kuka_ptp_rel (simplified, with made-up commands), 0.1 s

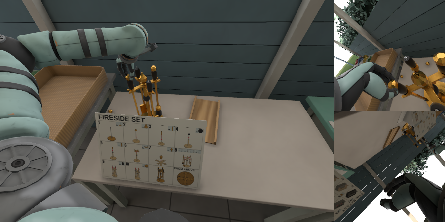R joints -19 65 9 113 -20 13 -14, 460 -438 318, 97 -26 -2, 26 96 -5, 16, tips 13 25 105, 20 54 105, 6 53 105. L joints 71 87 -67 105 106 -124 157, 461 468 337, 0 0 -100, -15 -99 0, 16, tips 12 -25 104, 20 -54 106, 5 -53 105. Torso joints 290. Base. Head 32 44. Camera 101 44 701, 56 38 -73, 53 -85 -4

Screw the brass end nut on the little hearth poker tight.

R: PTP_REL {A1 -0.05, A2 -0.01, A3 0.04, A4 0.04, A5 0.00, A6 -0.01, A7 0.00}
R: GRIP(15.7)
L: PTP_REL {A1 -1.64, A2 1.15, A3 1.60, A4 1.52, A5 -3.10, A6 3.63, A7 -5.63}
L: GRIP(1.5)
